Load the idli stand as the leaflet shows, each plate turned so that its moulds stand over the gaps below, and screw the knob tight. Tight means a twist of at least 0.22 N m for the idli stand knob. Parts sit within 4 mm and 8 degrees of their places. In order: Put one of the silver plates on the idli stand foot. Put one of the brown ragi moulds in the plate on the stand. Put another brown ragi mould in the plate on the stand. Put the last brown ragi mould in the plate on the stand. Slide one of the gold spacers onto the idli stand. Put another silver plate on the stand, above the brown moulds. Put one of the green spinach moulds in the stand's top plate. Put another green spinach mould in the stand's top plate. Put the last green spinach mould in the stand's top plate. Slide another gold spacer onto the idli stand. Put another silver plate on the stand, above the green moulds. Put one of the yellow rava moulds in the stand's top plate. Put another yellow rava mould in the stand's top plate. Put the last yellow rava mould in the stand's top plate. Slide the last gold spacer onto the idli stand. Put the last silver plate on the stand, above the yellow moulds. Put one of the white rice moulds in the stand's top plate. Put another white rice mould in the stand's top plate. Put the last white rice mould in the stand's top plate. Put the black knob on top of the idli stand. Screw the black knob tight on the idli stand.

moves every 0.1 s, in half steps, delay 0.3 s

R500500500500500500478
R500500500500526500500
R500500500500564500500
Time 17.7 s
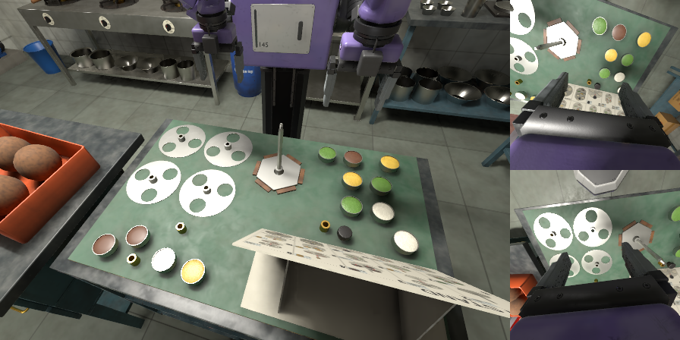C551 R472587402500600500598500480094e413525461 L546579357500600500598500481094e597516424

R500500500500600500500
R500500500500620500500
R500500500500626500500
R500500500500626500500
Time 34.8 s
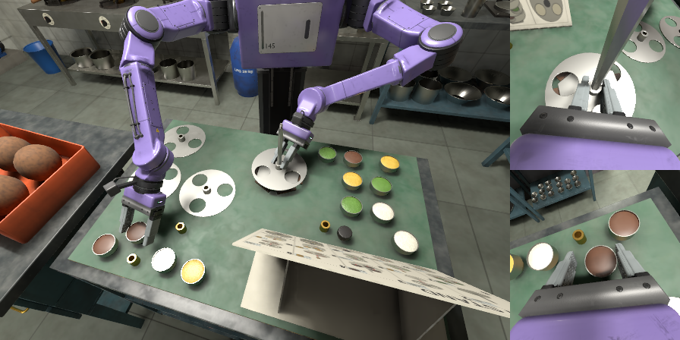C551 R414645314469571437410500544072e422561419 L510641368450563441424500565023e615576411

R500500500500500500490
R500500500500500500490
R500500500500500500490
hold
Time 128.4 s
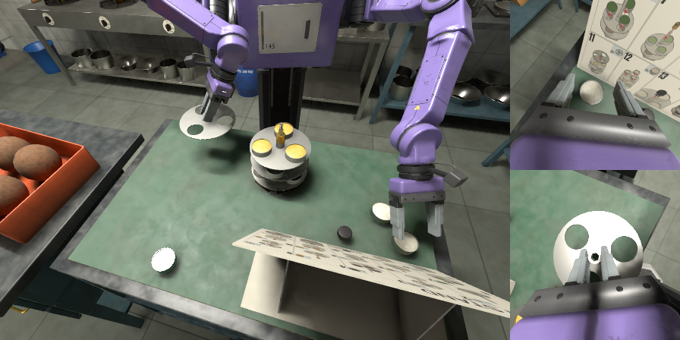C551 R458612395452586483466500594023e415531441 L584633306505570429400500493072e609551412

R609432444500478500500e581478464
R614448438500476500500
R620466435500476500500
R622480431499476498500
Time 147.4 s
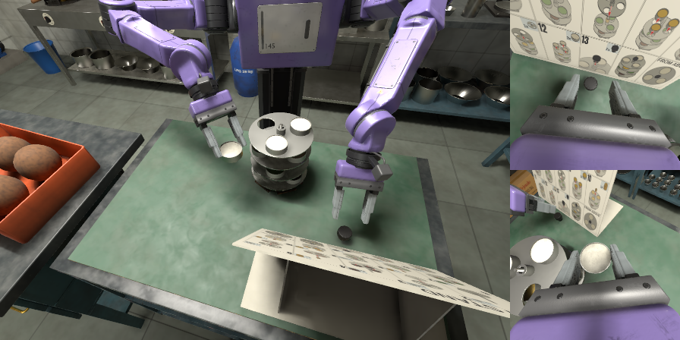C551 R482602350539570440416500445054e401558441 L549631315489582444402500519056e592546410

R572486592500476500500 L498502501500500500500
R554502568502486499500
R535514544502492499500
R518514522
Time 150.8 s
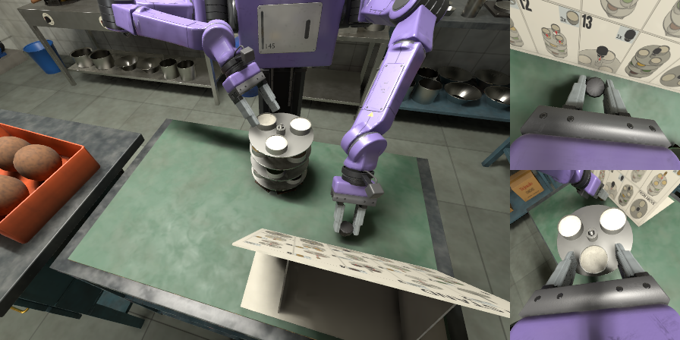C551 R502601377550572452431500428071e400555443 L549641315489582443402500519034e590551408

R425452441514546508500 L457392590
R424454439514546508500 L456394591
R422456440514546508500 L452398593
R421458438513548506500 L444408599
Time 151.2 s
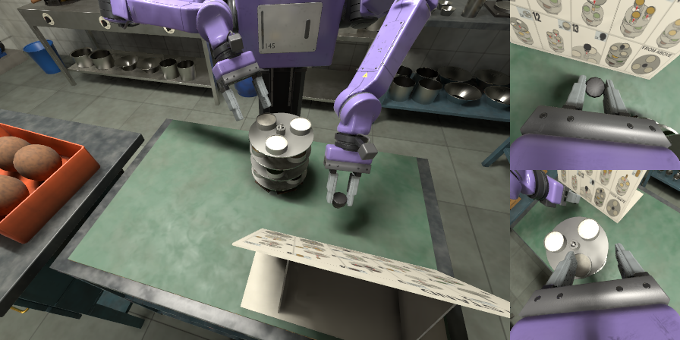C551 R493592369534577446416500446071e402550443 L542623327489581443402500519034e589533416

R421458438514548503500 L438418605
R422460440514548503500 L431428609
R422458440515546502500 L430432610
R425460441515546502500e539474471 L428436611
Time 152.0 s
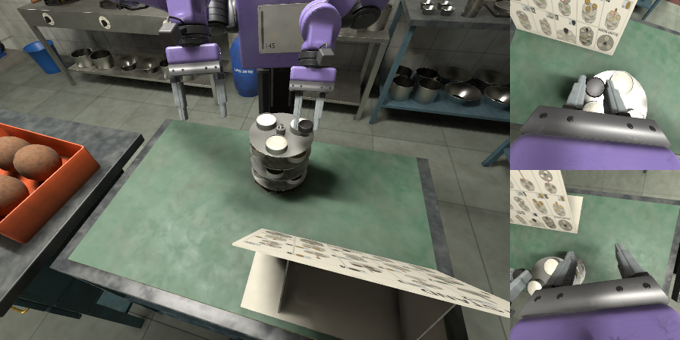C551 R467577348502588452400500497071e412538438 L523594359489581443402500519034e584510440

R471482473503510501500 L480498532e502500499
hold
R494496494
hold
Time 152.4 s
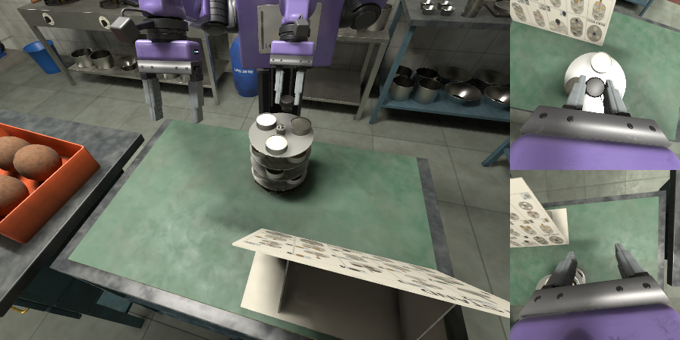C551 R458572340493590458401500517071e418536433 L513588373489582443402500519034e582507446

hold
L500500500
hold
hold
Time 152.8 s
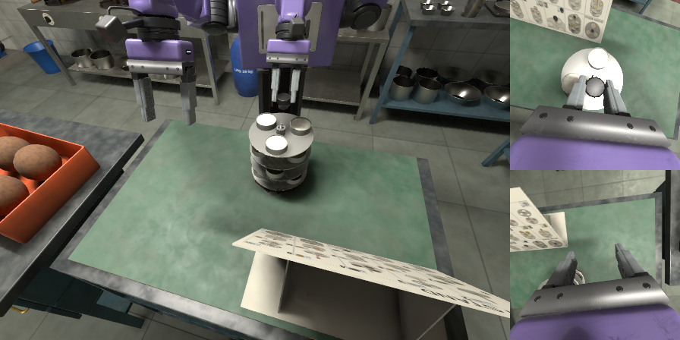C551 R456571338492591459402500519071e419535432 L512589375489582444402500519034e582507446

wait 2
R500500500 L495506473
L489514448
L489522448
L493526469
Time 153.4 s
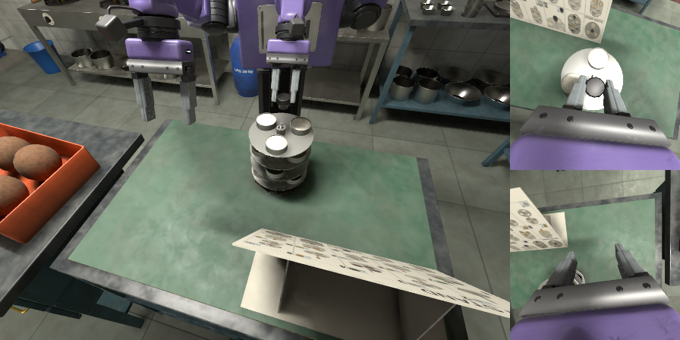C551 R456571338492591458402500519071e419535433 L512589375489582444402500519034e582507446

L496526490
L501526502
L501526502
L501526502
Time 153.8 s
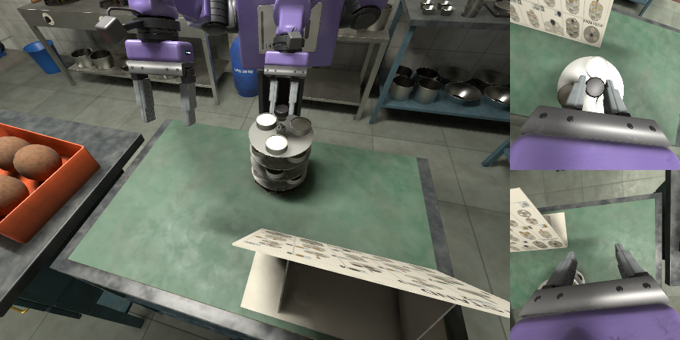C551 R456571337492591459402500519071e419536433 L511592367489582444402500519034e580510441

L500522500
L500518500
hold
L499506498500500500518
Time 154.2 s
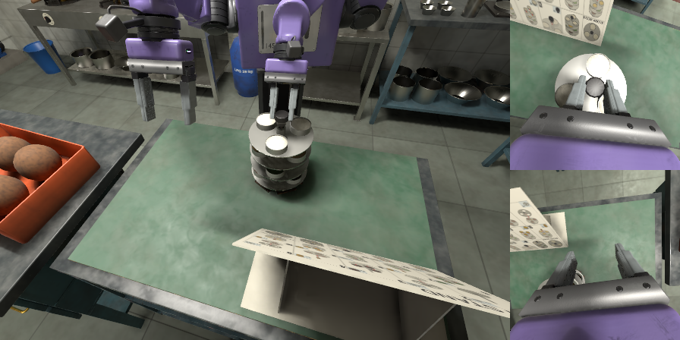C551 R456571338492591458402500519071e419536433 L511596368489582444402500519034e577510440

hold
hold
hold
L501500502502500499500
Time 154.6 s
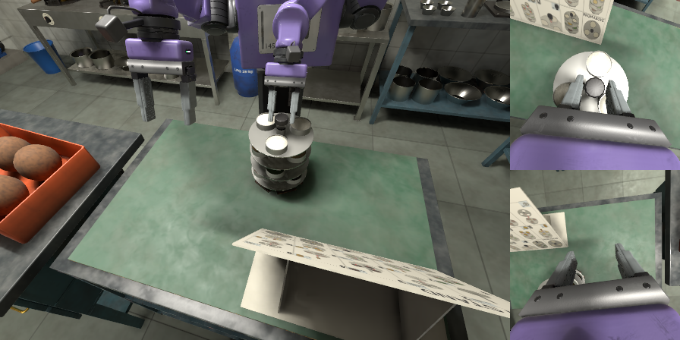C551 R456571338492591458402500519071e419536433 L511598368489582444402500519052e576510440

L502500503512494497500
L503500505526486496500
L503502505536478494500
L500504504542476495500
L500504504543476494500
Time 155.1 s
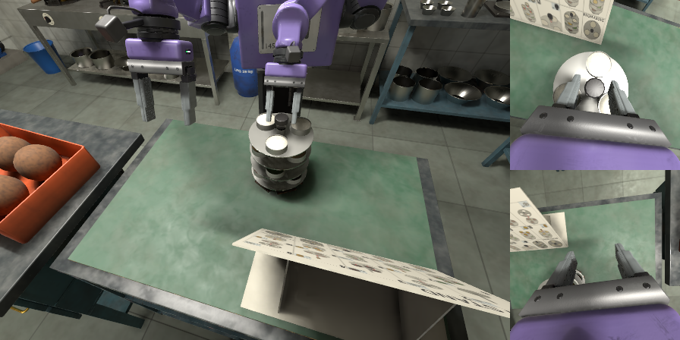C551 R456571338492591458402500519071e419536432 L511598368489583445402500519052e577511439

L500502504543476497500
L500502504542476500500
L500502504542476500500
L500504504543476501500
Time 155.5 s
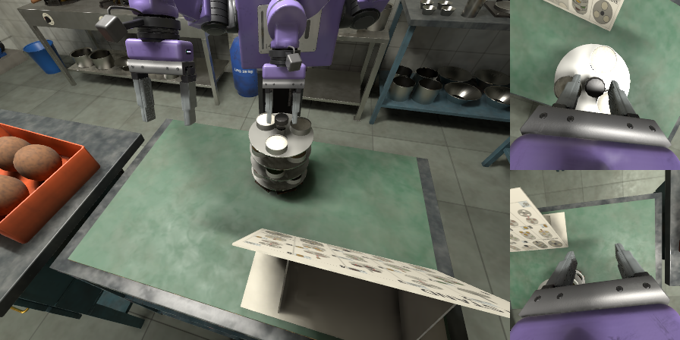C551 R456571338492591458402500519071e419536433 L511599368498593463400500506052e577516432

L500504504540478503500
L499502503528484504500
L501500502
hold
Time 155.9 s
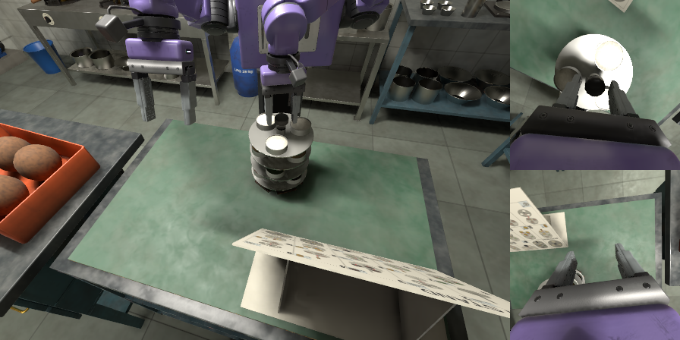C551 R456571338492591458402500519071e419536433 L511599369501599487400500492052e575522425

hold
hold
hold
L500500500500500500460
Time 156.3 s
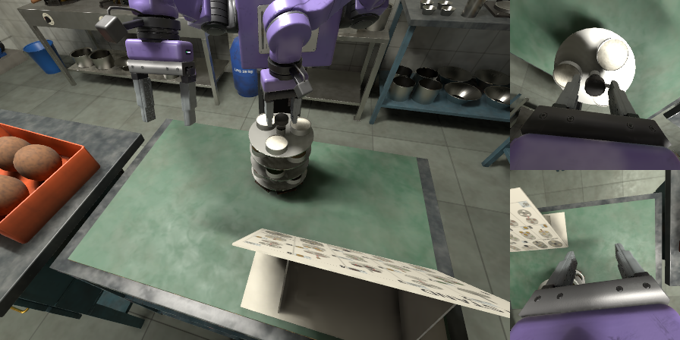C551 R456571338492591458402500519071e419536433 L511599369500600500401499485052e574526422

L500500500500500500460
L500500500500500500460
L500500500500500500490
L500502500500500500490
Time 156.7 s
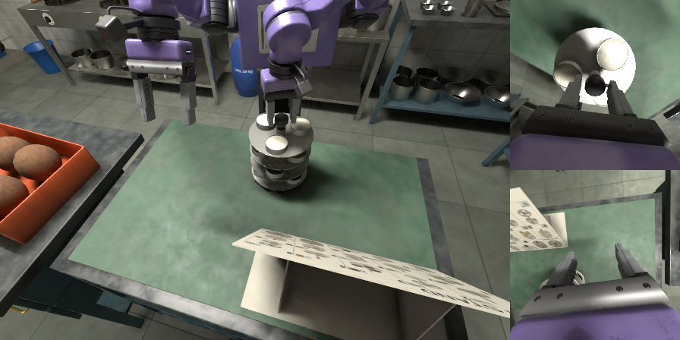C551 R456571338492591458402500519071e419536433 L511599369499600500401499485035e574526422

L500504500500500500490
L500504500500524500500
L500504500500566500500
L500504500500606500500
L500504500500628500500
L500504500500634500500
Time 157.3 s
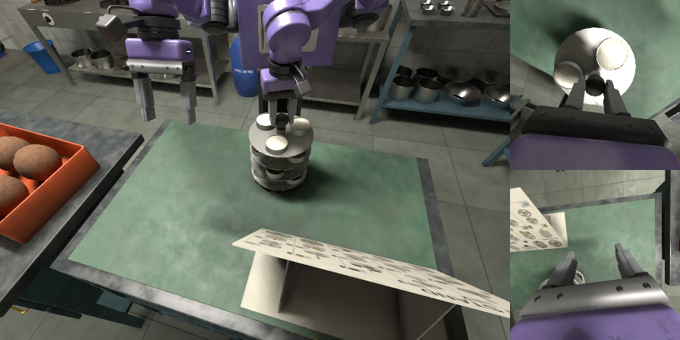C551 R456571338492591458402500519071e419535432 L511599369500600500400500490035e574526422

L500504500500636500500
L500504500500638500500e527548467
L500504500500638500500
L500504500500614500500e521550470
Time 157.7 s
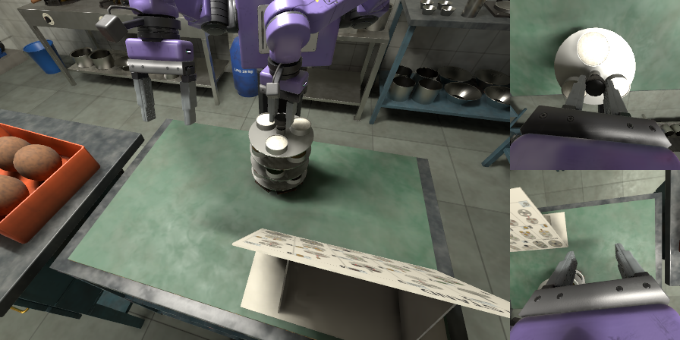C551 R456571338492591458402500519071e419536433 L511599369500600500418500557035e579530418

L500504500500572500500
hold
hold
hold
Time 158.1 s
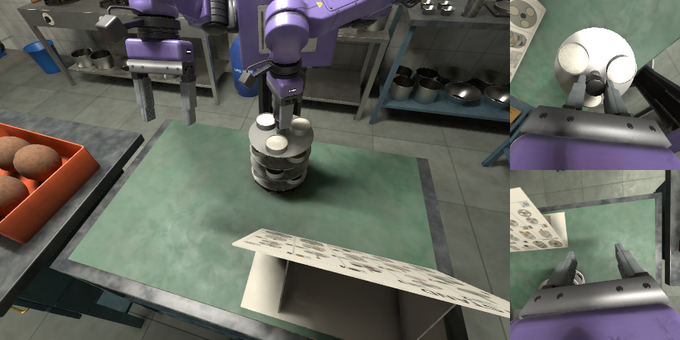C551 R456571338492591458402500519071e419536433 L511599369500600500477500597035e583538413

hold
L498504501500500500511
hold
hold
hold
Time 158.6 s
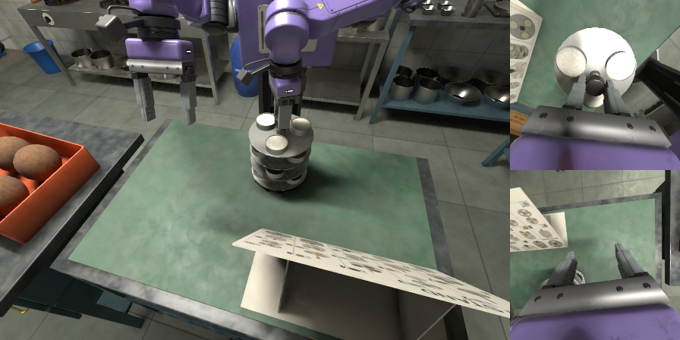C551 R456571338492591458402500519071e419535433 L511599369500600500484500599035e584540412

L501498502500478500500
L501498502500434500500
L500500500500394500500
L500500500500370500500e482462523
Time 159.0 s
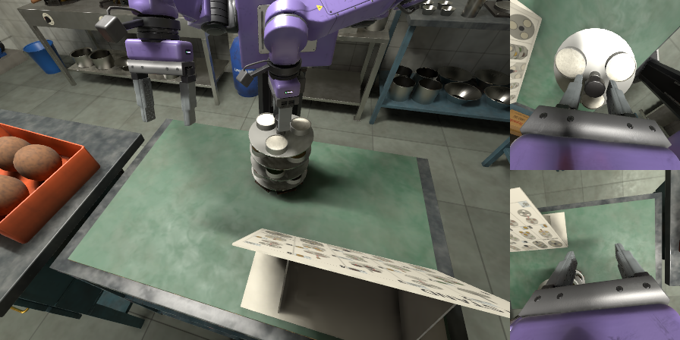C551 R456571338492591458402500519071e419536433 L511600369500600500484500599046e584540412

L500500500500362500500
L500498500500362500500
L502498499500362500500
L502498499500362500500
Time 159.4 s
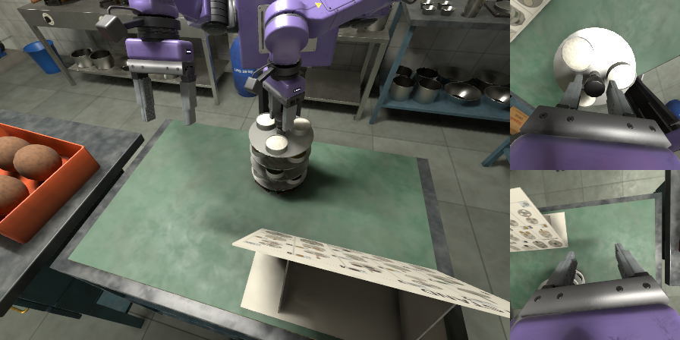C551 R456571338492591458402500519071e419536432 L511600370500600500440500580046e581535414

L500498500500362500500
L501500502500362500500
L500500500500362500500
L500500500500360500500
